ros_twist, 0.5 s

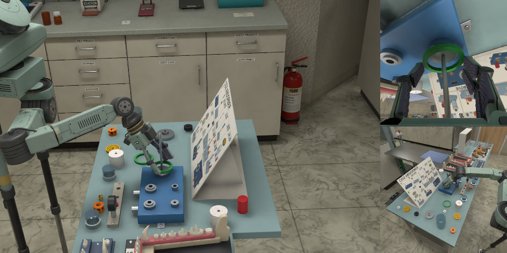R 746 -110 88, 53 -2 -84, 16 98 8, 72. Base. Camera 1231 -1505 1090, -23 83 -50, 97 24 -3

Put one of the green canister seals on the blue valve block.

twist: {linear: {x: -0.004, y: -0.006, z: -0.015}, angular: {x: 0.10, y: 0.00, z: 0.00}}
gripper: {position: 0.071}
cmd_vel: {linear: {x: 0.000, y: 0.000}, angular: {z: 0.000}}
